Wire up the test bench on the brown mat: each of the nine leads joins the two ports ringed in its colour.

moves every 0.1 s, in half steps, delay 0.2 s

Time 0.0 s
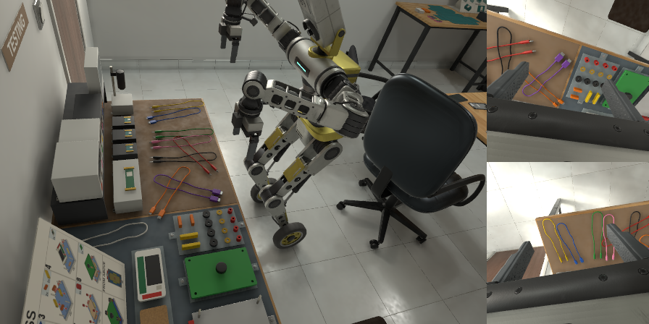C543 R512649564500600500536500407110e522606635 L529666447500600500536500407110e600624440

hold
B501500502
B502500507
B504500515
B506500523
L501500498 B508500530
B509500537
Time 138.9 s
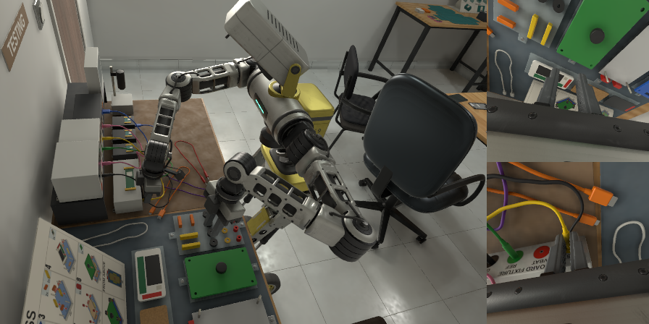C543 R457719426483598496528501404009e472653500 L510682377478597486554500416026e586641354

hold
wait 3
R490486496496500506500 L512500488
R482468495494500508497 L525500473
R490438498496494508500 L544500450
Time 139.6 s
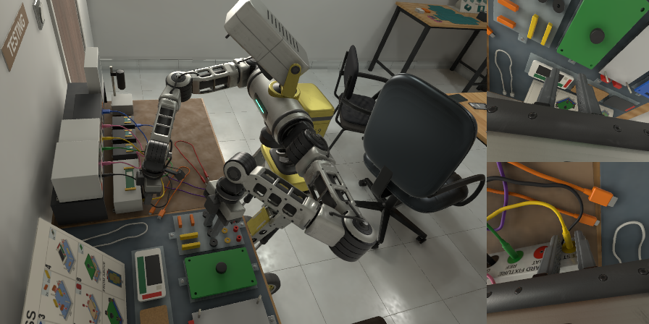C543 R457719426483598496529501404022e472653500 L510682377478597486554500416026e586641354

R494410500496488510500 L561500430
R496392494496480512500 L571500419500498500500
R497394486494474512500 L569500421
R504418460494470512500 L554502440e545534528
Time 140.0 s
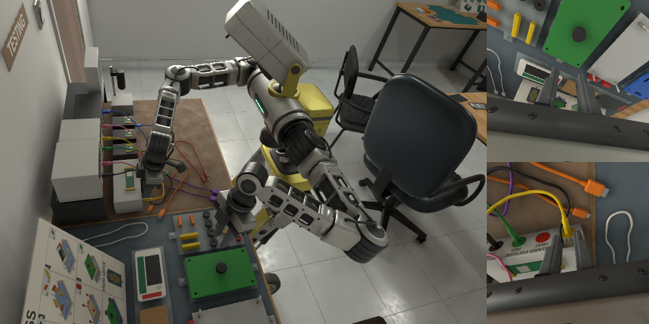C543 R456708426478597492533500405019e471647502 L519682368478597486554500416026e598648357

R507444434494470512500 L532502461
R510474410492470512500 L513500481
R510500404492470510500 L504500494
R509534416490470510500
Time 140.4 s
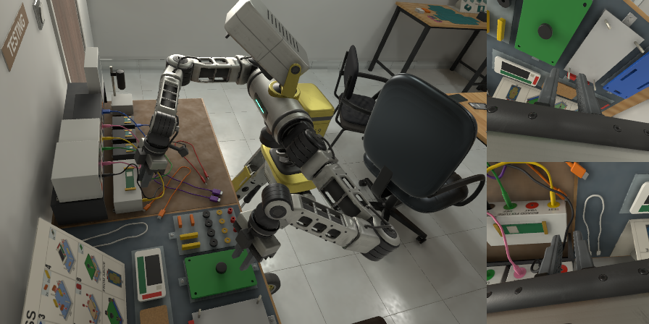C543 R457690418472595483551500414019e472638499 L530682355478597486554501416026e610655363

R507562436490470510500 L500500500
R505582464490472510500
R501588486490476508500
R500572498492482504500
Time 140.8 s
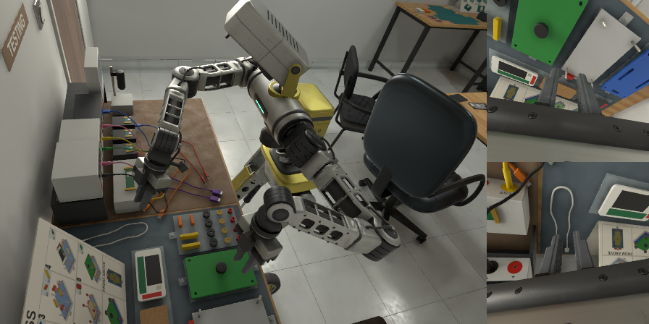C543 R459696401470591471568499427019e478642488 L531682354478597486554500416026e610655363

R500546500496488502500
R500520500
hold
hold
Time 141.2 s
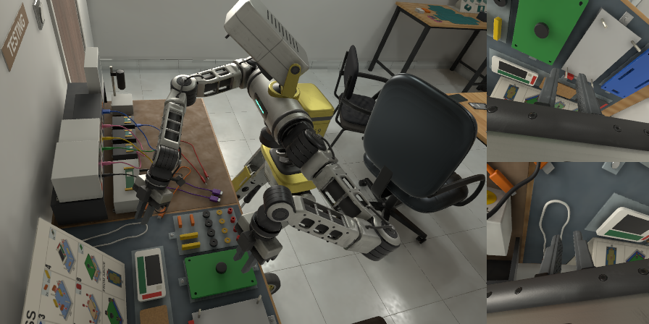C543 R459710399471588463578499437019e477651490 L531682354478597486554500416026e610655363

R502514498
R504528494504500498500
R506542492
R506546492504500498500
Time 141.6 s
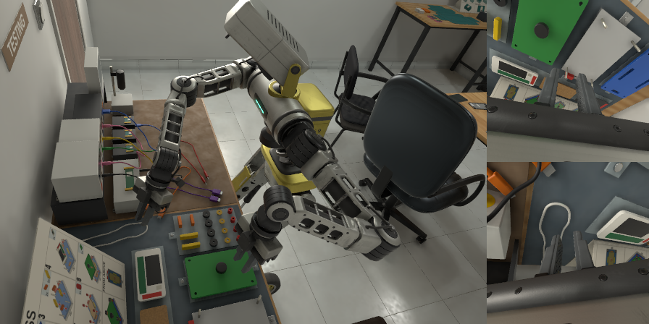C543 R459713398471588463578499438019e478653489 L531682354478597486554500416026e610655363

R504542494504500498500
R502532498
R500518500
hold
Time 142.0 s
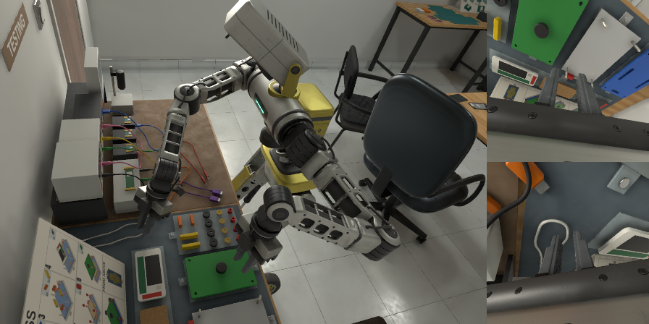C543 R460721397473590466578500438019e481656486 L531682354478597486554500416026e610655363

hold
R500500500500500500482
hold
hold
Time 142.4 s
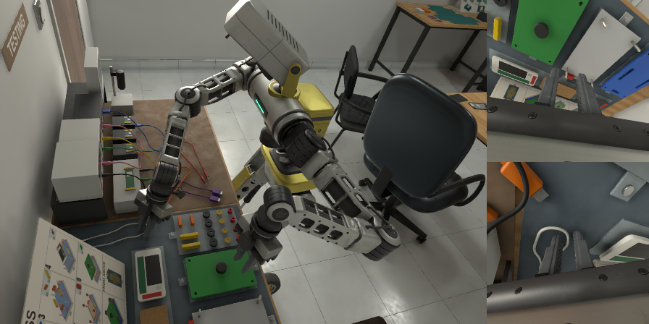C543 R460723397473590466578500438019e482658486 L531682354478597486554500416026e610655363

hold
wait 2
R500482500
R500460500498500500500
R500430502490496502500
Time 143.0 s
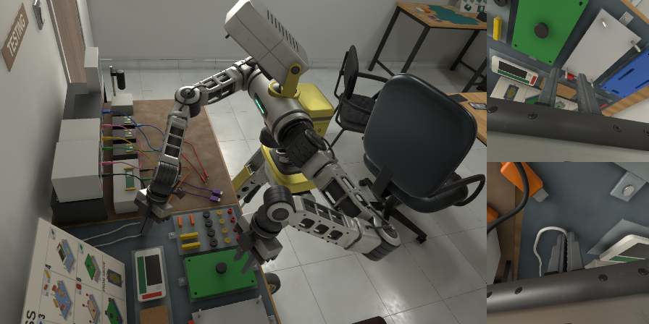C543 R460722397473590466578500438002e482657486 L531682354478597486554500416026e610655363

R500408506480490505500
R500398510470486507500
R500398512462482507500
R500400512458482508500e459486588
